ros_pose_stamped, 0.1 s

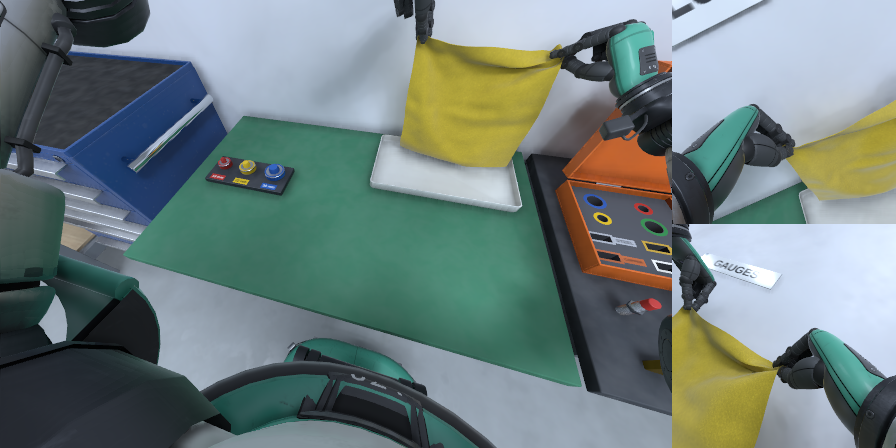R 739 -252 267, 76 53 -38, 31 21 93, 0, tips 15 47 123, 25 53 126, 5 37 120, -10 43 56, -22 42 51. L 737 12 295, 29 -30 -91, -95 1 -31, 0, tips 15 -40 125, 23 -48 125, 5 -47 126, -10 -43 56, -22 -42 51. Base. Head 16 49. Camera 135 21 466, 52 18 -83, 27 -96 -4
right_pose: {position: {x: 0.7389, y: -0.2521, z: 0.2670}, orientation: {x: 0.388, y: 0.733, z: 0.495, w: 0.259}}
right_gripper: {position: 0.0000}
right_thumb: {thumb_x: 0.0153, thumb_y: 0.0468, thumb_z: 0.1231}
right_index: {index_x: 0.0252, index_y: 0.0529, index_z: 0.1264}
right_middle: {middle_x: 0.0050, middle_y: 0.0374, middle_z: 0.1198}
right_ring: {ring_x: -0.0101, ring_y: 0.0433, ring_z: 0.0558}
right_little: {little_x: -0.0218, little_y: 0.0416, little_z: 0.0510}
left_pose: {position: {x: 0.7373, y: 0.0117, z: 0.2948}, orientation: {x: -0.671, y: 0.710, z: -0.214, w: 0.002}}
left_gripper: {position: 0.0000}
left_thumb: {thumb_x: 0.0148, thumb_y: -0.0398, thumb_z: 0.1251}
left_index: {index_x: 0.0233, index_y: -0.0483, index_z: 0.1251}
left_middle: {middle_x: 0.0046, middle_y: -0.0472, middle_z: 0.1257}
left_ring: {ring_x: -0.0103, ring_y: -0.0425, ring_z: 0.0561}
left_little: {little_x: -0.0219, little_y: -0.0419, little_z: 0.0511}
base: {forward: 0.0000, left: 0.0000, turn_left: 0.000}
head: {pan: 0.278, tilt: 0.848}

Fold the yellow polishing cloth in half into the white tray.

right_pose: {position: {x: 0.7527, y: -0.2539, z: 0.2774}, orientation: {x: 0.388, y: 0.731, z: 0.497, w: 0.263}}
right_gripper: {position: 0.0001}
right_thumb: {thumb_x: 0.0162, thumb_y: 0.0571, thumb_z: 0.1189}
right_index: {index_x: 0.0213, index_y: 0.0413, index_z: 0.1225}
right_middle: {middle_x: 0.0050, middle_y: 0.0399, middle_z: 0.1217}
right_ring: {ring_x: -0.0102, ring_y: 0.0436, ring_z: 0.0556}
right_little: {little_x: -0.0211, little_y: 0.0408, little_z: 0.0518}
left_pose: {position: {x: 0.7514, y: 0.0104, z: 0.3085}, orientation: {x: -0.668, y: 0.710, z: -0.222, w: 0.011}}
left_gripper: {position: 0.0005}
left_thumb: {thumb_x: 0.0168, thumb_y: -0.0591, thumb_z: 0.1181}
left_index: {index_x: 0.0206, index_y: -0.0394, index_z: 0.1215}
left_middle: {middle_x: 0.0047, middle_y: -0.0386, middle_z: 0.1212}
left_ring: {ring_x: -0.0104, ring_y: -0.0420, ring_z: 0.0562}
left_little: {little_x: -0.0215, little_y: -0.0419, little_z: 0.0512}
head: {pan: 0.276, tilt: 0.848}
